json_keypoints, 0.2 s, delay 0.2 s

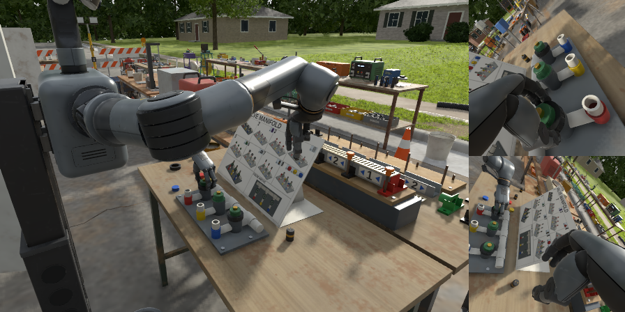R 521 -362 368, -1 0 -100, 54 84 0, 46, tips 17 16 124, 26 78 125, 6 78 125, -13 40 67. L 450 80 82, 2 0 -100, -24 97 0, 51, tips 15 -15 124, 27 -82 125, 6 -83 125, -13 -41 59. Base. Camera -13 -903 665, 49 78 -39, 85 -53 0
{"right": {"points": [521.9, -361.8, 488.1, 503.6, -389.3, 368.2, 538.9, -334.0, 368.1], "thumb": [17.0, 15.7, 123.9], "index": [26.3, 77.7, 124.7], "middle": [5.6, 77.7, 124.6], "ring": [-13.1, 40.3, 66.5]}, "left": {"points": [448.3, 79.7, 201.8, 441.9, 114.1, 81.7, 458.5, 45.3, 82.0], "thumb": [15.2, -14.9, 123.5], "index": [26.7, -81.5, 124.6], "middle": [5.6, -82.9, 124.9], "ring": [-13.3, -40.8, 58.7]}, "base": [0.0, 0.0, 0.000]}

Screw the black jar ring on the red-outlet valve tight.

{"right": {"points": [520.6, -361.3, 488.9, 502.4, -388.8, 368.9, 537.6, -333.5, 368.9], "thumb": [17.1, 15.7, 123.9], "index": [26.8, 77.7, 124.7], "middle": [5.6, 77.6, 124.6], "ring": [-13.2, 40.3, 66.3]}, "left": {"points": [452.2, 84.6, 203.8, 468.1, 108.1, 83.9, 438.3, 60.7, 83.7], "thumb": [18.2, -39.4, 118.8], "index": [25.7, -66.2, 122.8], "middle": [5.6, -66.0, 120.9], "ring": [-13.3, -41.6, 57.5]}}
